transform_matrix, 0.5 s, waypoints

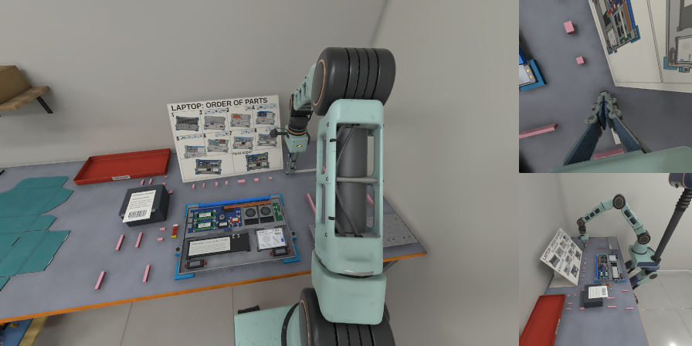R 581 -92 828, 1 0 -100, 100 0 1, 0. Base. Camera 1 124 1383, 71 -10 -69, -14 -99 0
matrix: 0.001 1.000 0.005 0.581 1.000 -0.001 0.002 -0.092 0.002 0.005 -1.000 0.828; gripper: 0.000
base: 0.000 0.000 0.000

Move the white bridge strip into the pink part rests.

matrix: 0.001 1.000 0.003 0.581 1.000 -0.001 0.001 -0.092 0.001 0.003 -1.000 0.828; gripper: 0.011
base: -0.001 0.000 0.000
